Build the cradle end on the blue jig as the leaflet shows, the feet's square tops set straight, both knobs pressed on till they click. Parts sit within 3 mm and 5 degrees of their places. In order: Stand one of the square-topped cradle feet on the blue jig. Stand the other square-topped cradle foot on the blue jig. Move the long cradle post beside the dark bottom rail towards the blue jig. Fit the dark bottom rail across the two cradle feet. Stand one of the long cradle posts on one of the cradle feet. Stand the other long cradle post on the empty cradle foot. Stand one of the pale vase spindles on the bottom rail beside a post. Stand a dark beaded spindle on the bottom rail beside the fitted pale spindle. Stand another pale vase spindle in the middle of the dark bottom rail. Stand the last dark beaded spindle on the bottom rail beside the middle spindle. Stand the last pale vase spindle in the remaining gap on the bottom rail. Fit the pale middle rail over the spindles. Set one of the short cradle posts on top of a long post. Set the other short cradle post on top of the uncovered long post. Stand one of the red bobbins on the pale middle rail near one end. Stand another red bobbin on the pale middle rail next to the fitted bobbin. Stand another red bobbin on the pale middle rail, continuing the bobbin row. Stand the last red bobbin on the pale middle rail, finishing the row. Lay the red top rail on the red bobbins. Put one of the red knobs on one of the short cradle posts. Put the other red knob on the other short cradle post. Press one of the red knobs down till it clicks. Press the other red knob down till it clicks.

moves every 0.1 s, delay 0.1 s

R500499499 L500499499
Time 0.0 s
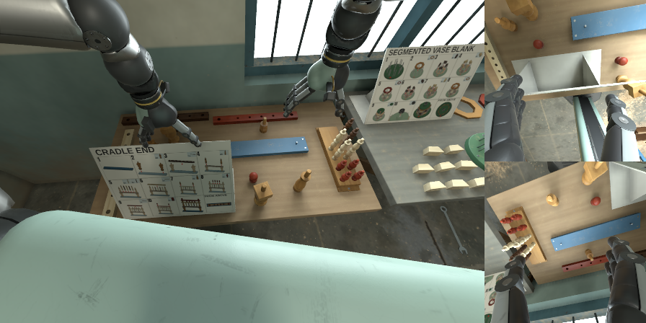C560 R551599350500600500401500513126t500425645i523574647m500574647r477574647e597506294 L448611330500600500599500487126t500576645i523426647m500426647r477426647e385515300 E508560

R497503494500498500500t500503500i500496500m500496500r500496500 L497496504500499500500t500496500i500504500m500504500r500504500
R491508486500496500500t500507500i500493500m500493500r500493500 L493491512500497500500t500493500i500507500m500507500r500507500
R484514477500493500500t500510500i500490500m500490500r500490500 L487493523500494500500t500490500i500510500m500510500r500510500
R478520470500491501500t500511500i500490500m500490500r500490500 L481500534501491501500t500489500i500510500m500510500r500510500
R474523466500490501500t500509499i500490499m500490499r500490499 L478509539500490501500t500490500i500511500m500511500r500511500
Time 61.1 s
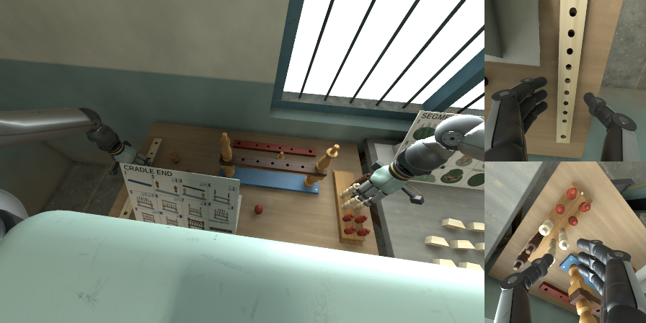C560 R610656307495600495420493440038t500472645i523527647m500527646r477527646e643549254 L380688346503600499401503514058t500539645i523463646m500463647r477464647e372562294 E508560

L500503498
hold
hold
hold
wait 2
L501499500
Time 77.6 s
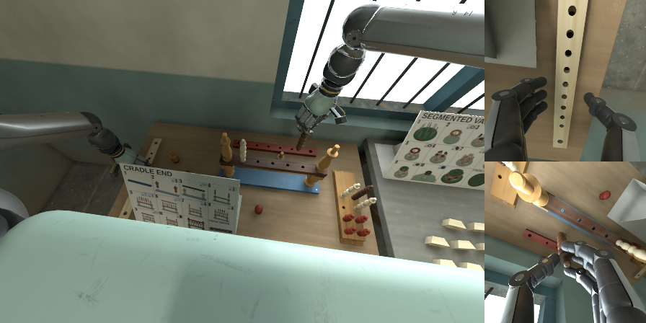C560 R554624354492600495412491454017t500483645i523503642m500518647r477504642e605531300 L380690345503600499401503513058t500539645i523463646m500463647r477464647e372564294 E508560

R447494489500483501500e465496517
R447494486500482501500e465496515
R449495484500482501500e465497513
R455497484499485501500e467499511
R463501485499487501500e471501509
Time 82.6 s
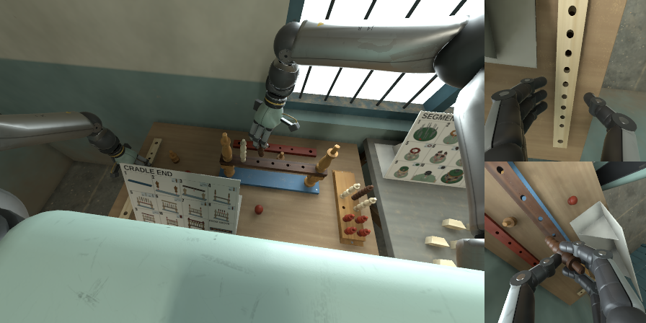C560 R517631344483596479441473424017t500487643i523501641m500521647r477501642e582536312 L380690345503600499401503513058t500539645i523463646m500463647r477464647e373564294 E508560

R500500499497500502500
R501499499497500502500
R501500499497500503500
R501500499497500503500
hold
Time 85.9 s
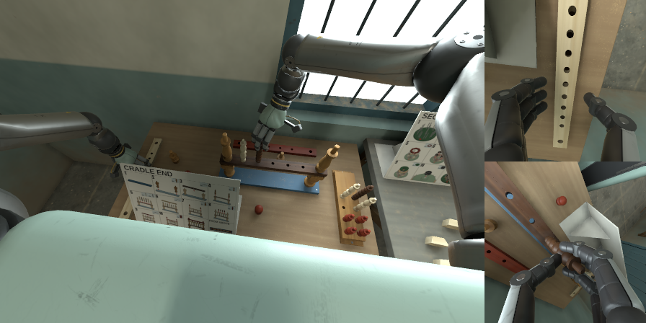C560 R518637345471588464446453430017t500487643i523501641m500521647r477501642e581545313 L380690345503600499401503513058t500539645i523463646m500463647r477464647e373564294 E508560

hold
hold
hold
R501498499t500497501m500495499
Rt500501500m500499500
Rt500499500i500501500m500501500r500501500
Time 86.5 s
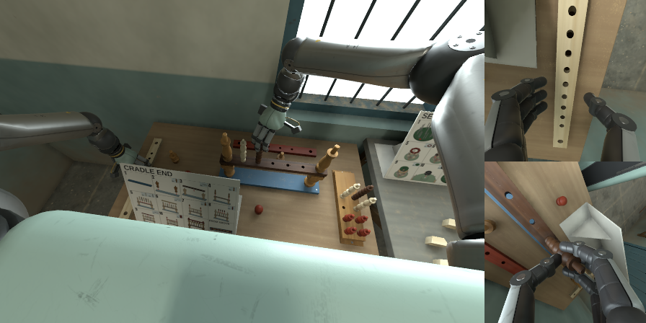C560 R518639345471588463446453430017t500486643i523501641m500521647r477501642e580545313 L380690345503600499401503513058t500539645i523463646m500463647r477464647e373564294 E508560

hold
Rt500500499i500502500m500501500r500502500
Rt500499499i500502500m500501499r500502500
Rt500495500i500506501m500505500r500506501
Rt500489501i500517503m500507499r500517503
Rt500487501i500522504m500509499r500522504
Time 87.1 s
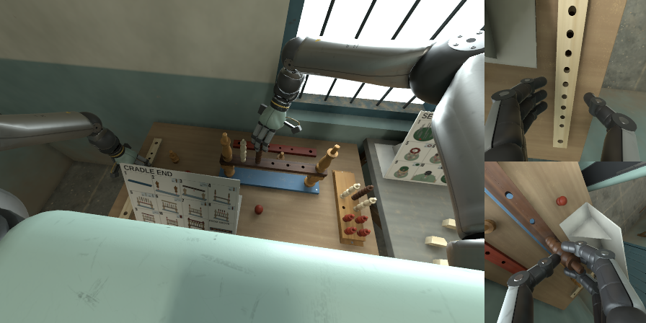C560 R518639345471588463446453430025t500483643i523505642m500525647r477505642e580545313 L380690345503600499401503513058t500539645i523463646m500463647r477464647e373564294 E508560

Rt500485502i500522504m500510500r500523504
Rt500488501i500517502m500508500r500517502
R501497498i500511501m500505500r500511501
R501487498t500496500m500501500
R502475498m500499500
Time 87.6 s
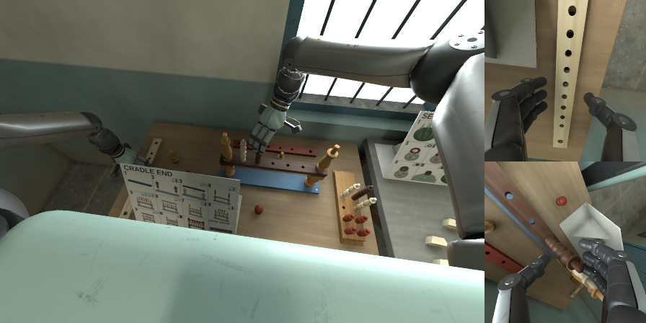C560 R518638344471588463446453430052t500467645i523531646m500536647r477531646e581545313 L380690345503600499401503513058t500539645i523463646m500463647r477464647e373564294 E508560

R509466496501499499500m500497500e506476496
R518465492502498498500e513473493
R532477485503497498500e527480488
R545491479504497497500
R550499475504496496500
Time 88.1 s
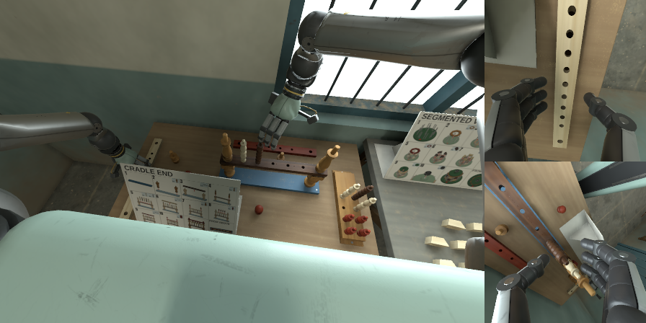C560 R528624341474591466447457427050t500466645i523532646m500534647r477532646e590534310 L380691345504600499401504513058t500539645i523463646m500463647r477464647e373564294 E508560

R548499473505496496500
R546499471505496496500
R546499470505496496500
R546499471505496497500e533493471
R547501473505496497500e531493469
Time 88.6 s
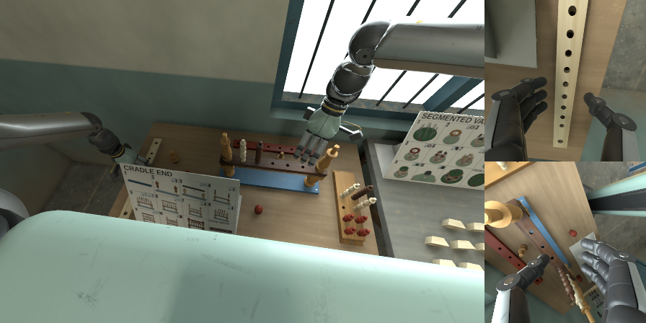C560 R553624326483595473450469419050t500466645i523532646m500534647r477532646e612531296 L380690345503600499401503513058t500539645i523463646m500463647r477464647e373564294 E508560

R549503475505496497500
R548507477505496496500
R546516482505496496500
R545525487504496497500
R544530492504497498500
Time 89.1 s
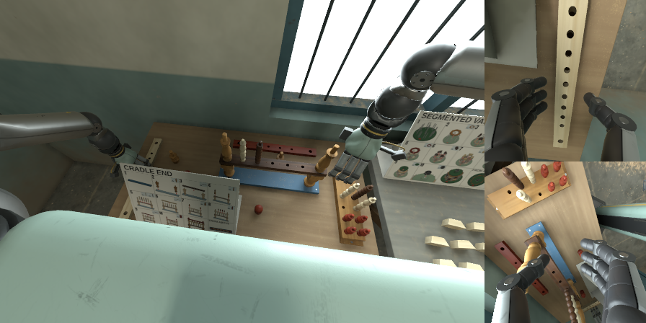C560 R579629316491598482455479413050t500466645i523532646m500534647r477532646e629531278 L380690346503600499401503513058t500539645i523463646m500463647r477464647e372564294 E508560

R544530497505497497500e513512482
R544530502505497497500
R542530506505497497500
R540530509505497497500
R535528511504497498500e504520497
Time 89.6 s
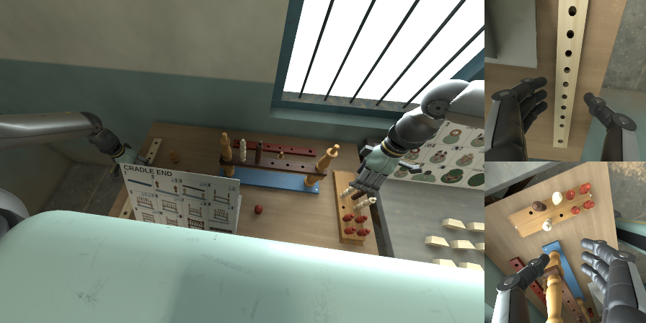C560 R602646316496599489459488409050t500466645i523532646m500534647r477532646e637538268 L380690346503600499401503513058t500539645i523463646m500463647r477464647e372564294 E508560

R524525508503498499500e503521498
R513521504502499499500e501517501
R505511502e500511502
R501502500e499504502
Re500501501
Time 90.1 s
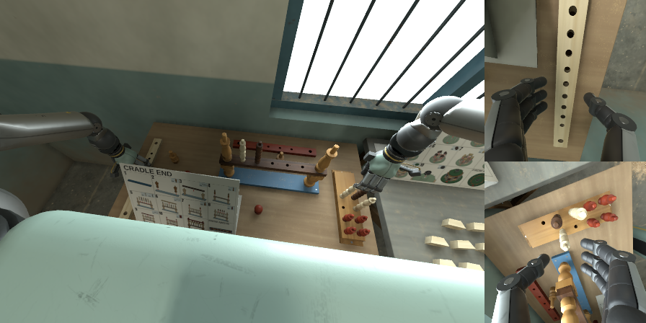C560 R611657320498600492462492408050t500466645i523532646m500534647r477532646e638547266 L379690346503600499401503513058t500539645i523463646m500463647r477464647e372564294 E508560

hold
hold
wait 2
R499499500
hold
R499500499
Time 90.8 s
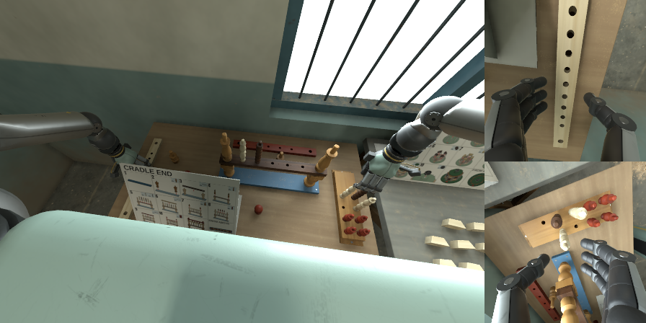C560 R611656320498600493462492408050t500466645i523532646m500534647r477532646e638547267 L379690346503600499401503513058t500539645i523463646m500463647r477464647e372564294 E508560

hold
hold
R500507498501500500500t500503500i500497500m500496500r500497500
R501515497t500505500i500496500m500495500r500495500
R501521497i500496500m500495500
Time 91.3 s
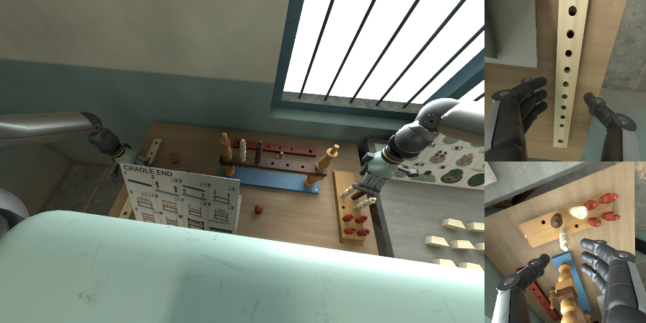C560 R611659320498600493462493408048t500466645i523531646m500532647r477531646e638548267 L380690346503600499401503513058t500539645i523463646m500463647r477464647e372564294 E508560

R500521499t500502499i500499500m500499499r500499500
R500519499t500507499i500497500m500496499r500497500
R500515498t500502500i500498500m500498500r500499500
R500508499t500505499m500497500r500498500
R500502499t500499500m500500501
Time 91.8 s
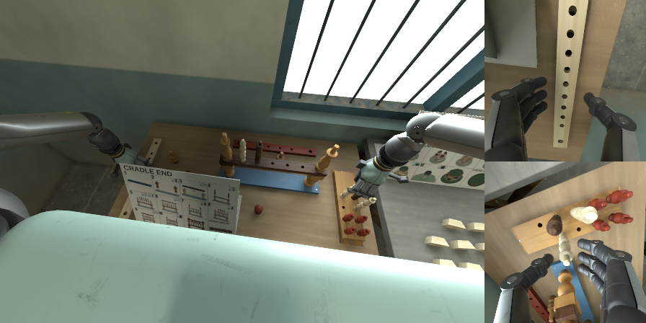C560 R611669319498600493462493408037t500472644i523527646m500527646r477527646e637553269 L380690345503600499401503513058t500539645i523463646m500463647r477464647e372564294 E508560

hold
Rt500498501
Rt500507501i500496501m500494500r500496501
Ri500494500m500492499r500494500
Rt500508500i500493499m500492498r500493499
Rt500506500i500493499m500492499r500492499
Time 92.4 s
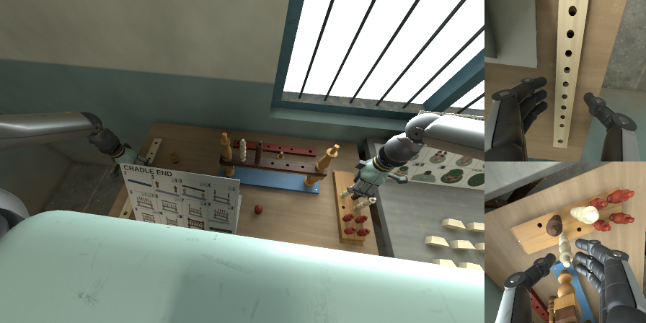C560 R611669320498600493462493408027t500477645i523523647m500522647r477523647e637553269 L379690346503600499401503513058t500539645i523463646m500463647r477464647e372564294 E508560

Ri500493499m500493499r500493499
Ri500494499m500494499r500493499
Rt500503500i500494499m500493498r500493499
Rt500505499i500494499m500493498r500493498
Rt500506499i500494499r500493499
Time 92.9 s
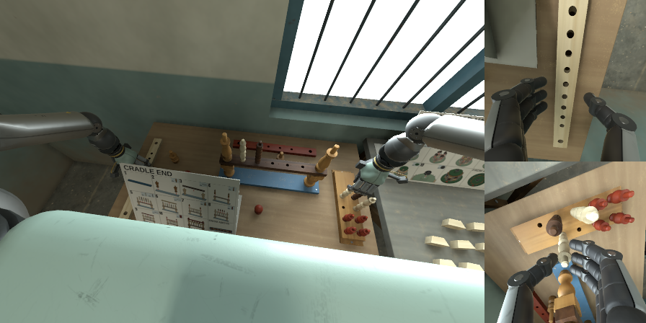C560 R611669320498600493462493408018t500480646i523515645m500516646r477513645e637553269 L380690346503600499401503513058t500539645i523463646m500463647r477464647e372564294 E508560

Rt500508498i500494499r500493498
Rt500509497i500494498r500494498
Ri500494499r500493498
hold
R500497499
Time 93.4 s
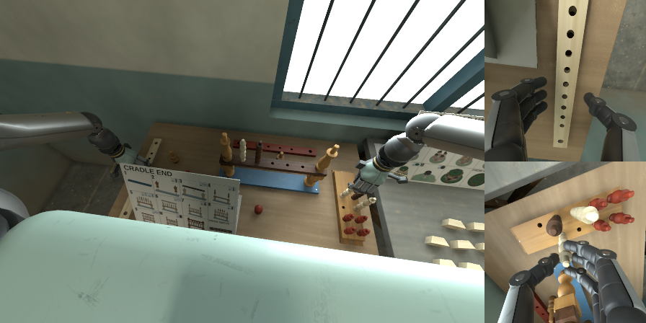C560 R611669320498600493462493408017t500483645i523506643m500518646r477503642e637553269 L380690346503600499401503513058t500539645i523463646m500463647r477464647e372564294 E508560

R500487499
R498475498
R489466493e503483493
R478461488
R468462486
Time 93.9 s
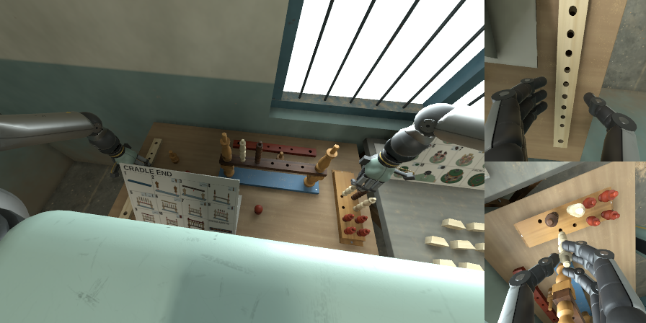C560 R608658318498600494462493408017t500483645i523504643m500518646r477501642e638549266 L379690345503600499401503513058t500539645i523463646m500463647r477464647e372564294 E508560

R462465487499500500500
R459466491
R458466496498500500500
R457466503e482477528
R458467507e479470529
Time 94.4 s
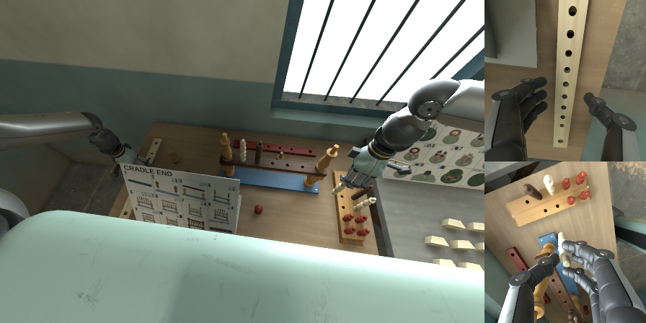C560 R587639314498600493462492408017t500483645i523504643m500518646r477501642e636542269 L379690346503600499401503513058t500539645i523463646m500463647r477464647e372564294 E508560

R459468512e475472530
R458471517499500501500e468471533
R457481522e464477535
R456489527499500501500e461487537
R456494529e458495537
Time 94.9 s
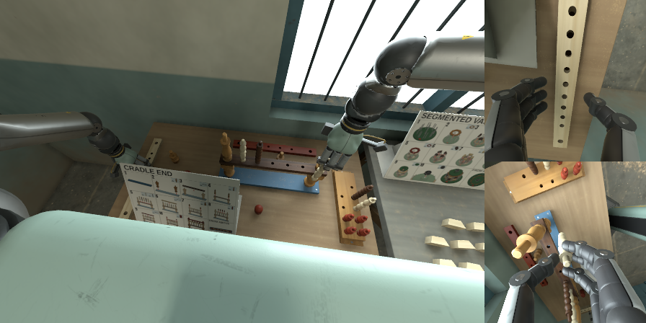C560 R564625324498600492462491408017t500483645i523504643m500518646r477501642e622526286 L380690346503600499401503513058t500539645i523463646m500463647r477464647e372564294 E508560

R456494529499500500500
R456494528
R456495525
R459497521500500501500
R465501515
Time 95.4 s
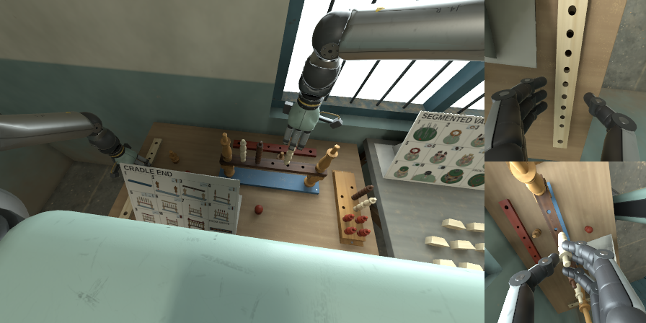C560 R539622339498599490462490408017t500483645i523504643m500518646r477501642e599525303 L380690345503600499401503513058t500539645i523463646m500463647r477464647e373564294 E508560

R478509508
R490514503
R498511500
hold
hold
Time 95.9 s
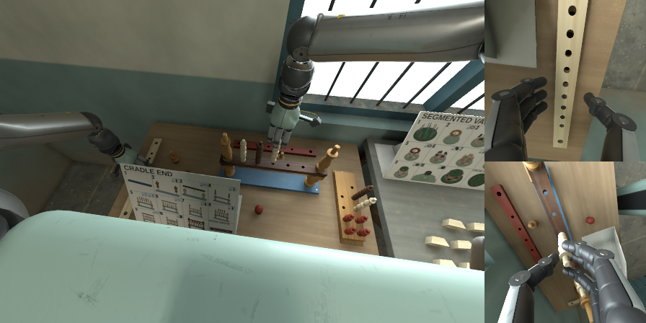C560 R531627342498599489461489408017t500483645i523504643m500518646r477501642e588528308 L380690345503600499401503513058t500539645i523463646m500463647r477464647e373564294 E508560

hold
hold
hold
hold
R502499498
hold
